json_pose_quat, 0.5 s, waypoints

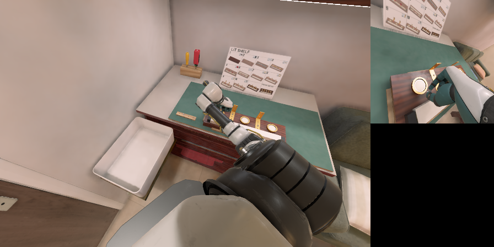R 361 -572 106, 1 0 -100, -28 -96 0, 0, tips 15 36 125, 16 57 125, 6 44 73, -10 40 64, -21 39 58. Base. Head -38 52. Camera 53 -52 711, 48 -38 -79, -61 -79 0
{"arm": {"position": [0.361, -0.572, 0.106], "rotation": [0.000, -0.990, 0.144, -0.004], "gripper": 0.000, "thumb": [0.015, 0.036, 0.125], "index": [0.016, 0.057, 0.125], "middle": [0.006, 0.044, 0.073], "ring": [-0.010, 0.040, 0.064], "little": [-0.021, 0.039, 0.058]}, "base": [0.000, 0.000, 0.000], "head": [-0.662, 0.907]}

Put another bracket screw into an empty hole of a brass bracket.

{"arm": {"position": [0.301, -0.623, 0.088], "rotation": [0.000, -0.966, 0.257, -0.002], "thumb": [0.015, 0.038, 0.124], "index": [0.016, 0.054, 0.125], "middle": [0.006, 0.044, 0.072]}, "head": [-0.660, 0.907]}
